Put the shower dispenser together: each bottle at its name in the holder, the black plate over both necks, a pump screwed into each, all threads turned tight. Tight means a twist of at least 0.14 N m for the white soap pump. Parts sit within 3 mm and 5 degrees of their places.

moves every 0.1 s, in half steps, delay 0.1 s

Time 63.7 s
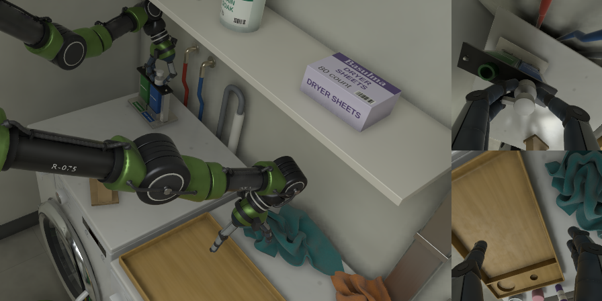C541 R545734428500600500593500536126t500425646i512574647m488574647e488647399 L476726586499600502581502441026t500521645i512479647m488478646e414664524

L498496495497546499500t500501500i500499500m500499500
L498496495498472501500t500503500i500498500m500498500
L498498495500414500500t500503500i500497500m500496500
L498498495500374500500t500504500i500495500m500495500
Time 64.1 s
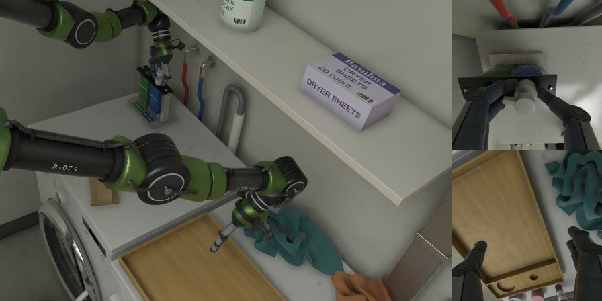C541 R545734428500600500593500536126t500425646i512574647m488574647e488647399 L476726586499600500554501416030t500524645i512478647m488477647e418655530

L498496495502358499500t500506500i500494500
L498496496502354499500t500504500m500497500
L500496496502352499500
L501498497503352497500
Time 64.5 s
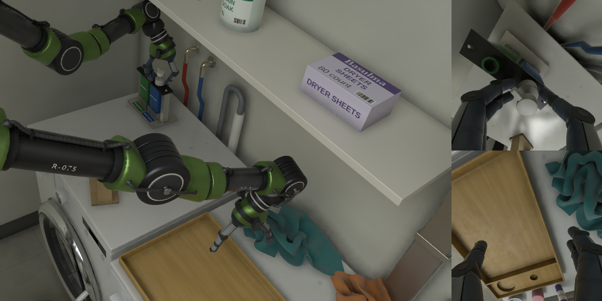C541 R545734428500600500593500536126t500425646i512574647m488574647e488647399 L476726586498600500598502479040t500529646i512472647m488472647e410671518

L501496497504358498500t500497500i500504500m500504500
L500496500504396498500t500495500i500506500m500505500
L500496500504448498500t500495500m500505500
L499498498502524499500t500495500i500506500m500505500
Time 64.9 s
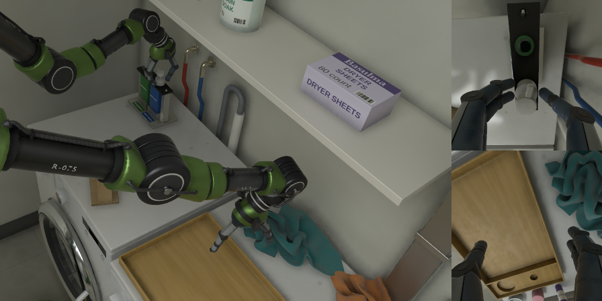C541 R545734428500600500593500536126t500425646i512574647m488574647e488647399 L476726586499600499583501556037t500527645i512474647m488474647e408678509

L498500495501588502500t500495500i500506500m500505500
L498500496501630502500t500495500i500506500m500505500
L499498498500646500500t500498499i500503499m500501499
L499498498497648499500t500494498i500505498m500504499
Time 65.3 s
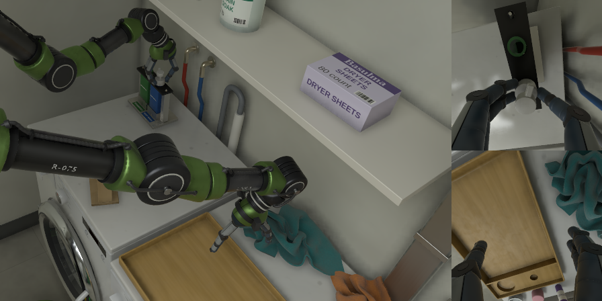C541 R545734428500600500593500536126t500425646i512574647m488574647e488647399 L476726586498600500596502527028t500524646i512479648m488478647e408676512

L498498496497648497500t500490496i500508497m500507498
L498498496497648497500t500489496m500508498
L498496495497644499500t500492497i500507498m500506498
L498496495497604499500t500497499i500502499m500502499
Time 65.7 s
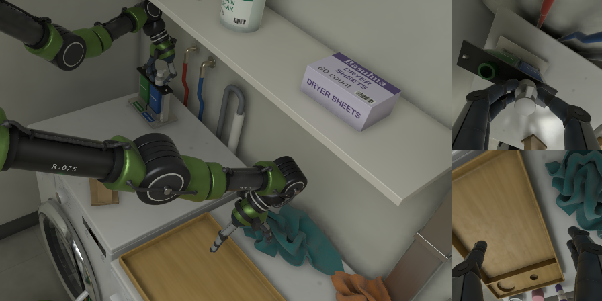C541 R545734428500600500593500536126t500425646i512574647m488574647e488647399 L476726586499600501582502443026t500522645i512479647m488479646e413665524

L499496492496552500500t500501500i500499500m500499500
L498496495498478501500t500503500i500498500m500498500
L498496496501418502500t500504500i500497500m500496500
L497496497501378502500t500504500i500495500m500495500
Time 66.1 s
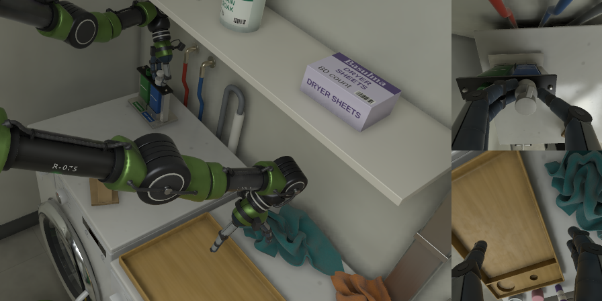C541 R545734428500600500593500536126t500425646i512574647m488574647e488647399 L477726586500600500554500416030t500524645i512478647m488478646e418655530

L498496495502360499500t500505500i500494500m500495500
L498496496501354497500
L500498496501352497500t500502501
L501498497501352497500
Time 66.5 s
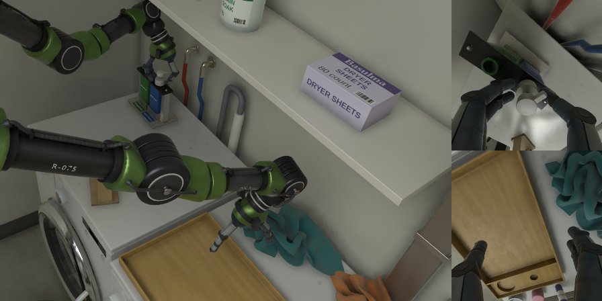C541 R545734428500600500593500536126t500425646i512574647m488574647e488647399 L476726586498600500597502476040t500530645i512472647m488473646e411671519

L499498498504356498500t500498500i500503499m500502500
L499496498504392498500t500495500i500506500m500505500
Lt500495500
L499496498503516501500t500495500i500505500m500505500
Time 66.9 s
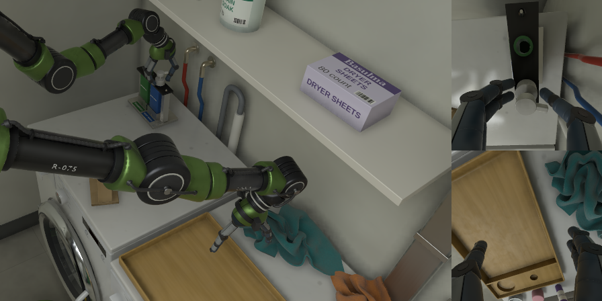C541 R545734428500600500593500536126t500425646i512574647m488574647e488647399 L476726586499600499583501555038t500529645i512474646m488474646e408678509

L498500496501578502500t500495500i500505500m500505500
L497500497501622502500t500495500i500505500
L499498498499640498500t500499500i500501500m500500501
L499498498499648498500t500496498i500503498m500502499
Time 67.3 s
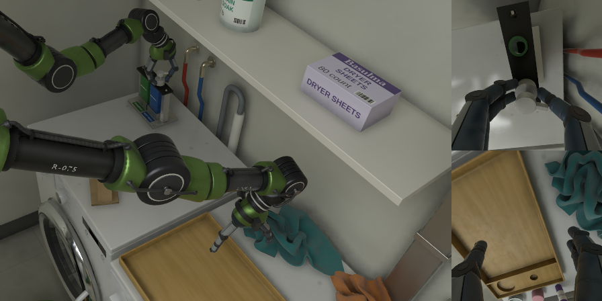C541 R545734428500600500593500536126t500425646i512574647m488574647e488647399 L476726586498600500595502530029t500524646i512478647m488478647e408677511

L501498497497650499500t500491497i500506498m500506498
L498498496497650499500t500489496i500509497m500508497
L498498496497648499500
L497496493497614497500m500508498
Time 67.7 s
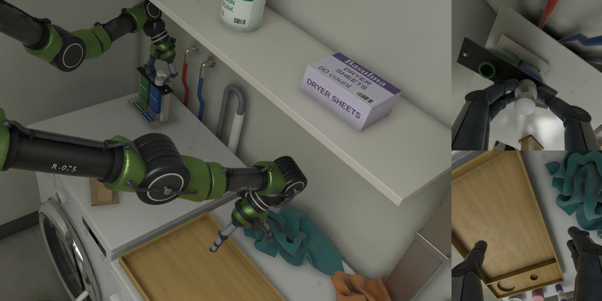C541 R545734428500600500593500536126t500425646i512574647m488574647e488647399 L476726586498600501585502447027t500523645i512479646m488479646e413666523

L499494492496566500500
hold
L498496495498506501500
hold
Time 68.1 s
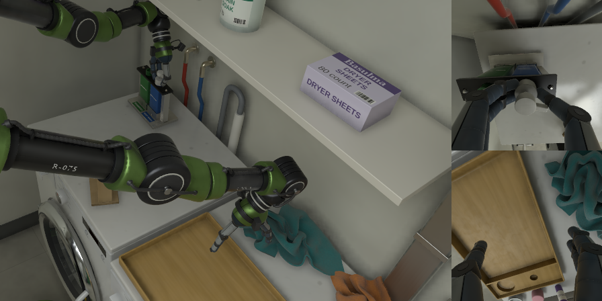C541 R545734428500600500593500536126t500425646i512574647m488574647e488647399 L476726586499600500549500413027t500522645i512479646m488479646e419653531

hold
Lt500491498i500507498m500507498
L498496495500492500500t500496499i500503499m500503499
L498496496502454499500t500501500i500499500m500499500
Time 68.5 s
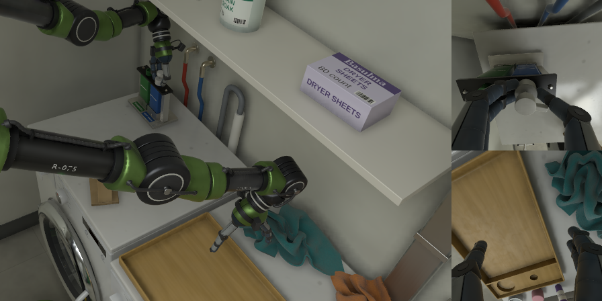C541 R545734428500600500593500536126t500425646i512574647m488574647e488647399 L476726586499600500548500412027t500522645i512479646m488479646e419653531

L498496496502410499500t500502500i500498500m500498500
L497496497502376499500t500503500i500497500m500497500
L496496495499360498500t500503500i500496500m500496500
L498496496501356497500t500505500i500495500m500495500
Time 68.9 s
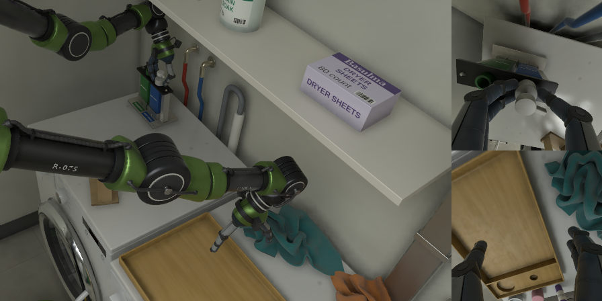C541 R545734428500600500593500536126t500425646i512574647m488574647e488647399 L476726586499600501579501439031t500525645i512477646m488477646e414664525

L498498496501354497500i500496500
L501498497502356499500t500502500i500497500
L501498497502360499500t500497500i500503500m500503500
L501496497504398498500t500496500i500504500m500505500
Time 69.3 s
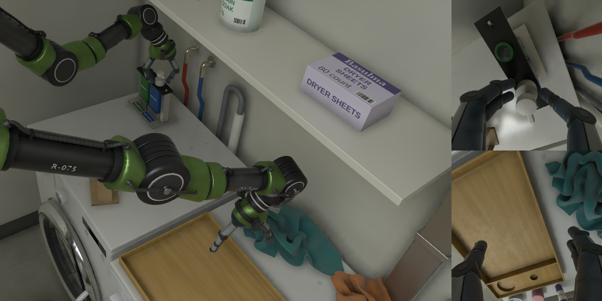C541 R545734428500600500593500536126t500425646i512574647m488574647e488647399 L476726586499600499598501520040t500530645i512473646m488472646e408676513

L499496498504448498500t500496500
L499498498502524499500t500496500i500504500m500505500
L497500497501586502500t500496500i500504500m500505500
L497500497500628500500t500496500i500504500
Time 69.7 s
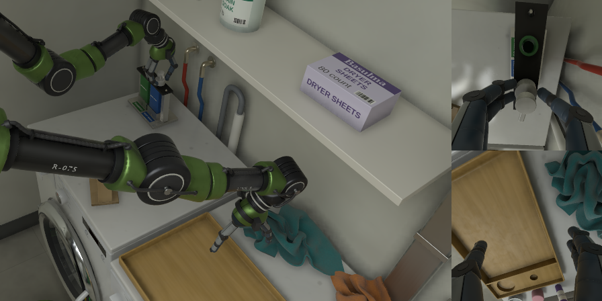C541 R545734428500600500593500536126t500425646i512574647m488574647e488647399 L476726586500600500582500557032t500525645i512477646m488477646e408678508

L499498498502642499500t500499500i500501500m500501500
L501498497499646498500t500495498i500503499m500503499
L500498496499648498500t500490497i500506498m500506498
L498498496497648499500t500488496i500508497m500508497
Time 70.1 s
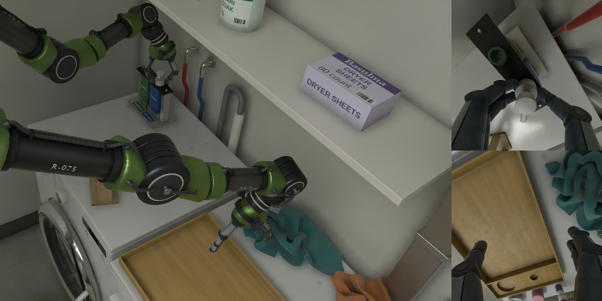C541 R545734428500600500593500536126t500425646i512574647m488574647e488647399 L476726586499600501599501483029t500524645i512478647m488478647e410672517

L498498496497642499500t500492497i500507498m500507498
L498496495497604499500t500497500i500502500m500502500
L497496493497552499500t500501500i500499500m500499500
L498496495498478501500t500503500i500497500m500497500
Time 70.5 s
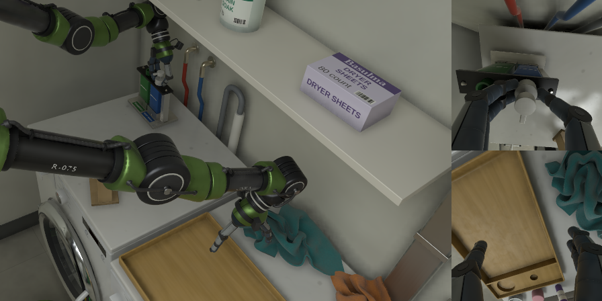C541 R545734428500600500593500536126t500425646i512574647m488574647e488647399 L476726586500600501556501417028t500523645i512478646m488479646e418656529

L498496496500416500500t500504500i500496500m500496500
L497498497500374500500t500504500i500495500m500495500
L498496495499358498500
L498496495499354498500i500497500m500497500
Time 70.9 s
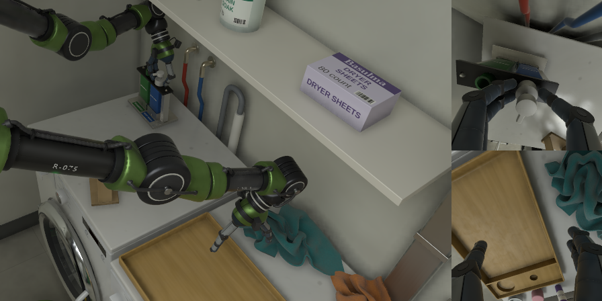C541 R545734428500600500593500536126t500425646i512574647m488574647e488647399 L476726586499600501579501439035t500527645i512475646m488475646e414664525

L500496496501354497500
L501498497502354499500t500501500
L501498497502360499500t500498500i500503500m500503500
L500496500504398498500t500496500i500505500m500505500
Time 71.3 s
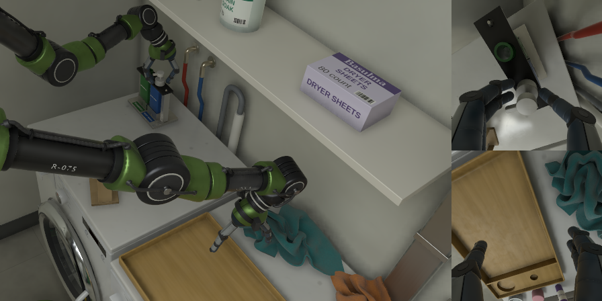C541 R545734428500600500593500536126t500425646i512574647m488574647e488647399 L476726586499600499598501521040t500529645i512472646m488472646e408676513

L499496498504450498500
L499498498502524499500t500496500i500505500m500505500
L498500495501586502500t500496500i500504500m500505500
L498500496501628502500i500504500
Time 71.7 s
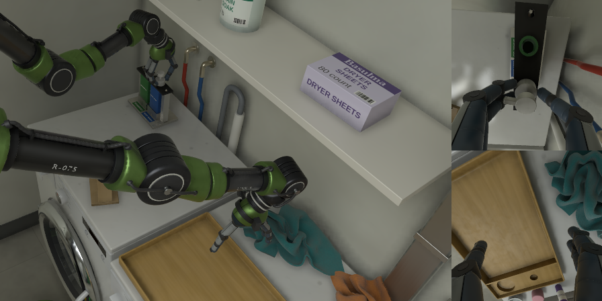C541 R545734428500600500593500536126t500425646i512574647m488574647e488647399 L476726586500600500582500557031t500525645i512477646m488477646e408679508

L499498498500642500500t500499500i500501500m500501500
L499498498499646498500t500495499i500504499m500503499
L499496498499648498500t500490497i500507498m500506498
L498496496497648499500t500489496i500508497m500507497
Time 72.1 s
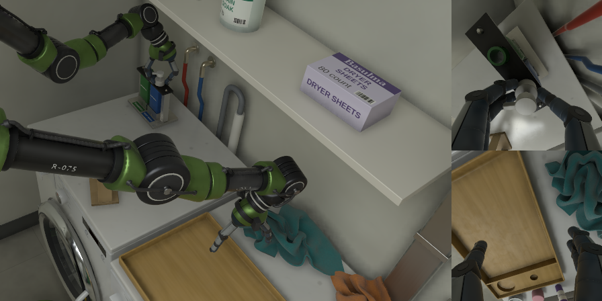C541 R545734428500600500593500536126t500425646i512574647m488574647e488647399 L476726586499600501599501483029t500524645i512478647m488479647e410672517

L499496494497642499500t500492497i500506498m500506498
L499496494497604499500t500498500i500502500m500502500
L497494493497552499500t500502501i500499501m500499501
L498496495498478501500t500503500i500497500m500498500
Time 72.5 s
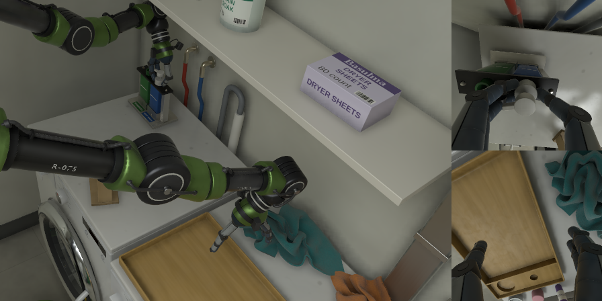C541 R545734428500600500593500536126t500425646i512574647m488574647e488647399 L476727586500600501556501417027t500523645i512479646m488479646e418656529

L496496495498416501500t500504500i500496500m500497500
L497496497500374500500t500504500i500495500m500495500
L498496496499358498500t500505500i500495500m500495500
L498496496501354497500t500503500m500496500
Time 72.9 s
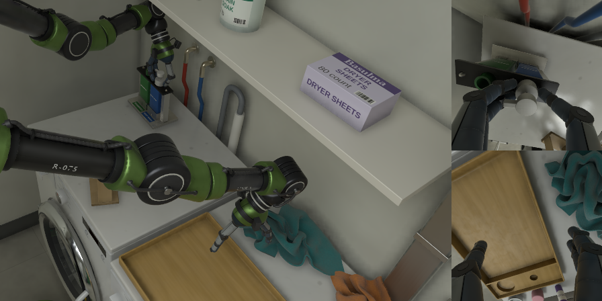C541 R545734428500600500593500536126t500425646i512574647m488574647e488647399 L476727586499600500579501439034t500527645i512475647m488476647e414664525

L500498496501354497500
L500498496502354499500
L501496497502360499500t500497500i500504500m500503500
L500496500504398498500t500496500i500505500m500505500
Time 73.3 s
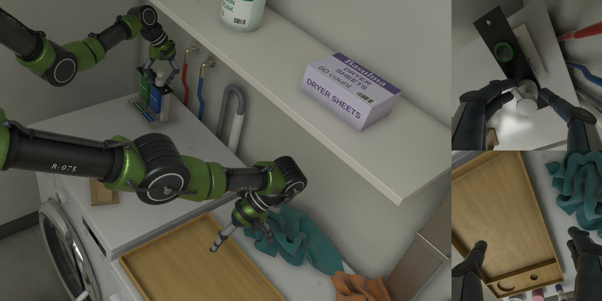C541 R545734428500600500593500536126t500425646i512574647m488574647e488647399 L476726586499600499598501521041t500530645i512472647m488472647e408676513

L500496500504450498500t500496500i500505500
L499498498502524499500t500496500i500505500m500505500
L498500495501586502500t500496500i500505500m500505500
L498500496501626502500t500496500i500505500m500505500
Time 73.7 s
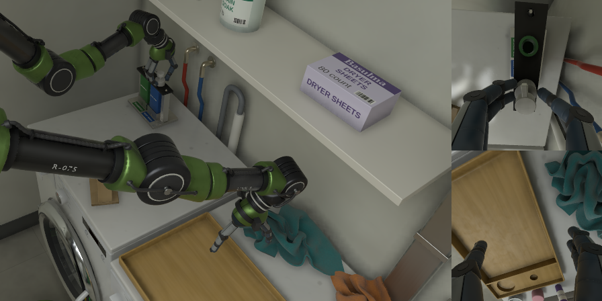C541 R545734428500600500593500536126t500425646i512574647m488574647e488647399 L476726586500600500583500556032t500526645i512477647m488477647e408678508

L499498498500642500500t500501500i500501500m500501500
L499498498499646498500t500496499i500503499m500502499
L499498498499648498500t500492497i500506498m500505498
L500496496497648499500t500488496i500509497m500508497
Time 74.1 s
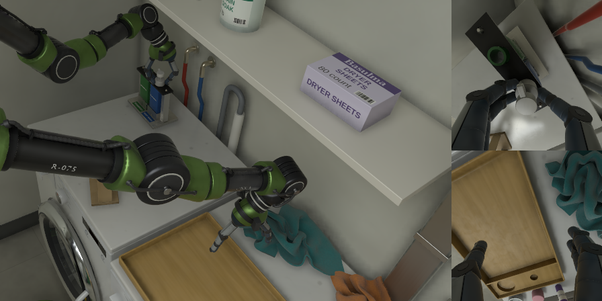C541 R545734428500600500593500536126t500425646i512574647m488574647e488647399 L476727586499600501599502483029t500525645i512479647m488479647e410672517

L500496496497642499500
L499494492497604499500m500508498
L497494493497558499500
Li500509497
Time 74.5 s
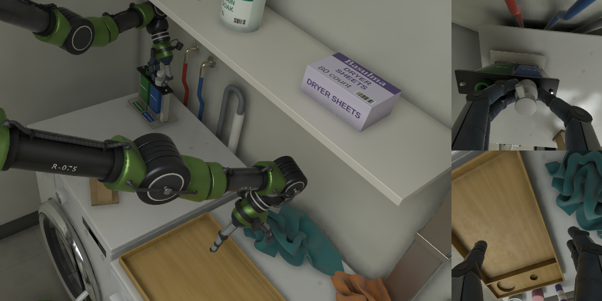C541 R545734428500600500593500536126t500425646i512574647m488574647e488647399 L476727586500600501556501417027t500523644i512480646m488480646e418656529

hold
hold
hold
hold
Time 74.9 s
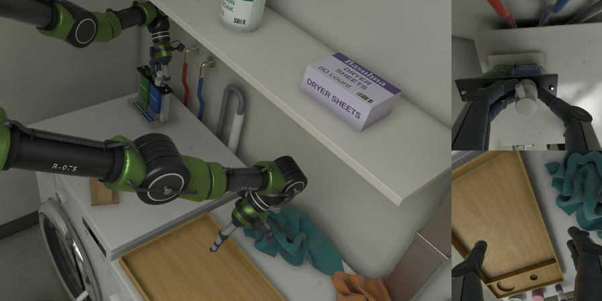C541 R545734428500600500593500536126t500425646i512574647m488574647e488647399 L476727586500600500549500413027t500523644i512479646m488480646e419654531

L499494494
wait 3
Lt500494499i500505499m500504499
L498490495t500499500i500501500m500501500
L495476494500500500500t500501500i500499500m500499500
L491464491499498498500t500502500i500497500m500497500
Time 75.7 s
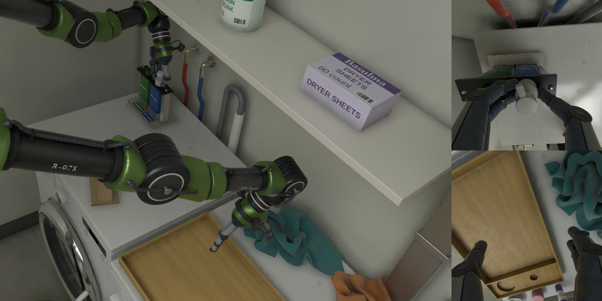C541 R545734428500600500593500536126t500425646i512574647m488574647e488647399 L476726586500600500549500413028t500524645i512479647m488479646e419654531

L479460483499490494500t500503500i500496500m500496500
L465466470500480491500t500507500i500491500m500491500
L447488445501466487500t500515500i500485500m500484500
L437504419501460487500t500512500
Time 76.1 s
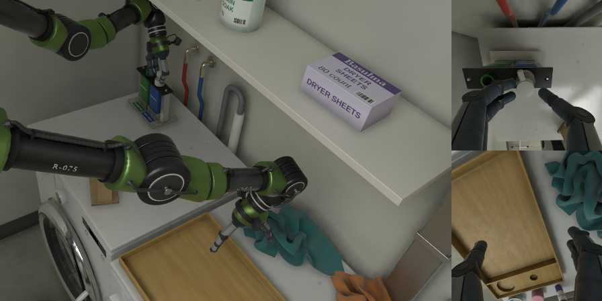C541 R545734428500600500593500536126t500425646i512574647m488574647e488647399 L473720583503600501555499416040t500529645i512472647m488473647e415662526

L439506385501460488500
L450494360501466493500t500503500
L462480342501472497500
L468474337498480501500i500499500
